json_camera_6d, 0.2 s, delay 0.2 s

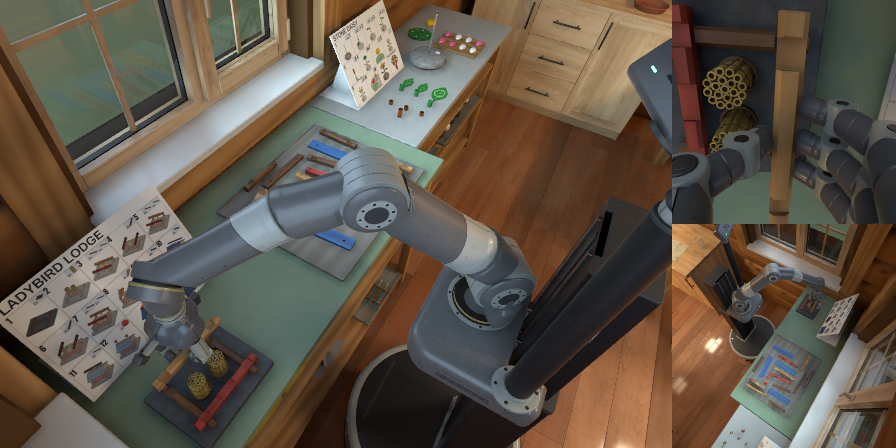R -326 274 952, -8 63 77, -86 -44 27, 14, tips 0 -19 175, 30 19 177, 0 18 178, -30 18 177. Base. Camera 1025, 4 -66 -75
{"arm": {"position": [-0.326, 0.274, 0.952], "rotation": [-0.512, 0.639, -0.574, -0.855, -0.442, 0.270], "gripper": 0.014, "thumb": [0.000, -0.019, 0.175], "index": [0.030, 0.019, 0.177], "middle": [0.000, 0.018, 0.178], "ring": [-0.030, 0.018, 0.177]}, "base": [0.000, 0.000, 0.000]}

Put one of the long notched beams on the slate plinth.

{"arm": {"position": [-0.331, 0.289, 0.961], "rotation": [-0.519, 0.628, -0.580, -0.850, -0.453, 0.270], "gripper": 0.000, "thumb": [0.000, 0.002, 0.165], "index": [0.030, 0.008, 0.173], "middle": [0.000, 0.006, 0.173], "ring": [-0.030, 0.006, 0.173]}, "base": [0.000, 0.000, 0.000]}
